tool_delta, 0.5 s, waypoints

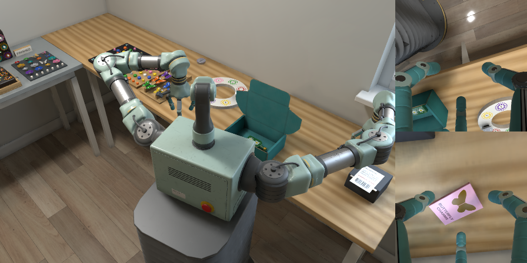R 688 990 995, 0 100 0, -12 0 99, 93, tips 0 -54 147, 48 27 146, -48 28 146. L -93 873 1126, 0 100 1, -84 -1 55, 73, tips 0 45 147, 39 -22 146, -38 -22 146. Base. Camera 1032, -2 66 75, 100 3 0

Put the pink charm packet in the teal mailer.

R501500528500500500471t500513500i486493500m513493500 L500500500501500500499i500500501m499500500 B500500500
